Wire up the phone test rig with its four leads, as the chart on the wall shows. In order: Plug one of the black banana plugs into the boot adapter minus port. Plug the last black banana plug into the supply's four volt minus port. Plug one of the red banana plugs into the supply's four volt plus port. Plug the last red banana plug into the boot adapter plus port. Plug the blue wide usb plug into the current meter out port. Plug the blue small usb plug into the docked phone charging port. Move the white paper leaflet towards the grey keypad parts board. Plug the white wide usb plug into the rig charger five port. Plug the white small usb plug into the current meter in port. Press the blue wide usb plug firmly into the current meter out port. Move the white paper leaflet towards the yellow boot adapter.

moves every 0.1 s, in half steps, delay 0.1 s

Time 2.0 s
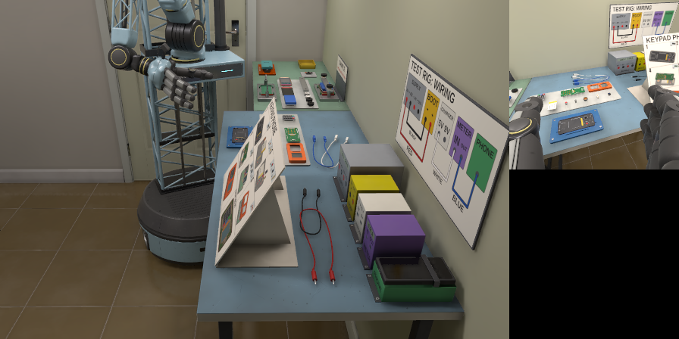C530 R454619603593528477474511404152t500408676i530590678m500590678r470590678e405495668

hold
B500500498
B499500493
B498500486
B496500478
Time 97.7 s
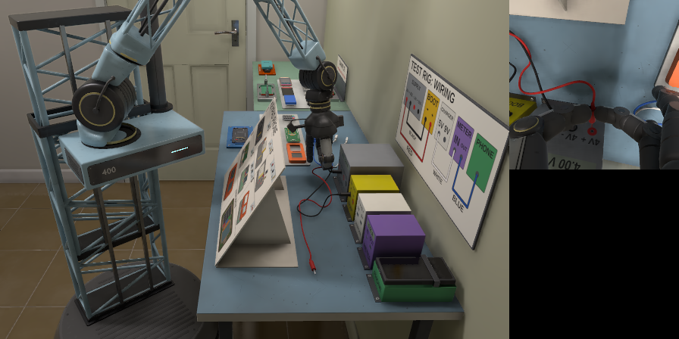C530 R556660535514598486497514599003t500484659i530595676m500510661r470596676e477502523

R506500499
R508502501500498496500
R508502499
R506504499
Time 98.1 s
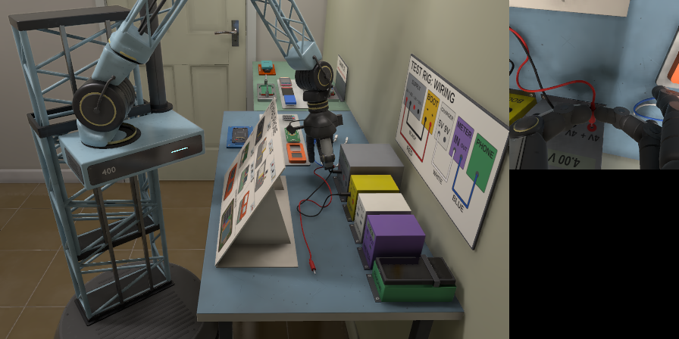C530 R557660535519597487497514599003t500484659i530595676m500510661r470596676e475501525

R506504499
R506504501
R508502501
R510500499
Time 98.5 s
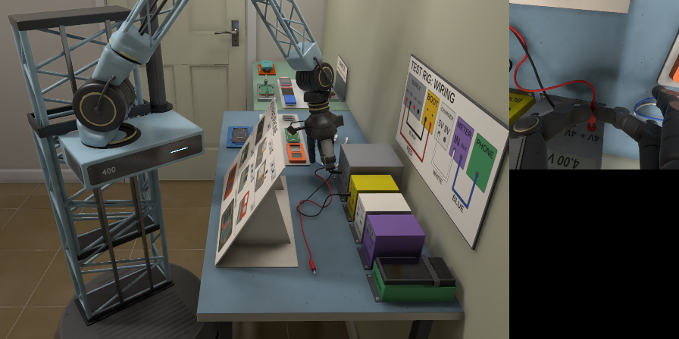C530 R558661535519597486497514599003t500484659i530595676m500510661r470596676e476502525

hold
hold
hold
hold
R506500499498500500500
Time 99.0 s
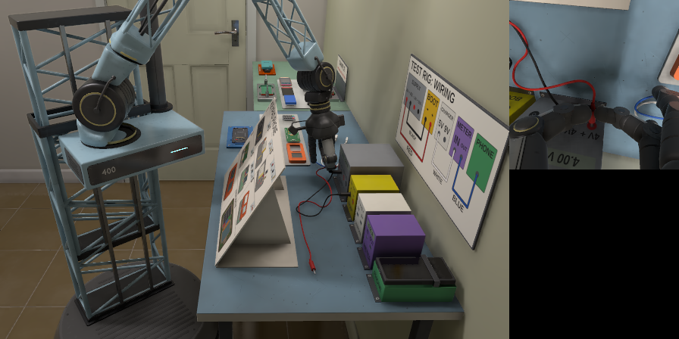C530 R558661535519597486497514599003t500484659i530595676m500510661r470596676e476502525

hold
R506502501496500502500
R504502500
R506500501
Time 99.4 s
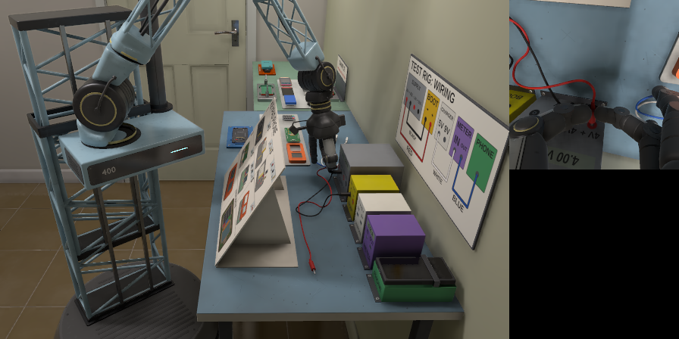C530 R559661535519597484497516599003t500484659i530595676m500510661r470596676e477502526

R506500501498498500500
R506500501
R504502500498500500500
R504500500498500500500
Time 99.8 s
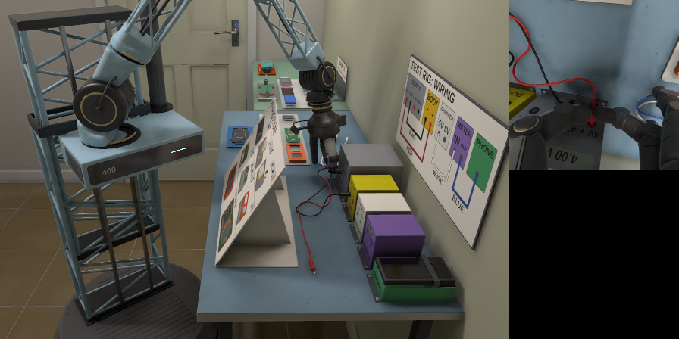C530 R560661535519597483496518598003t500484659i530595676m500510661r470596676e477503527

R502500500498500500500
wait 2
Rt500510494r500499500
Rt500507495i500507496m500490494r500507496
Rt500501497i500517491m500500497r500517491
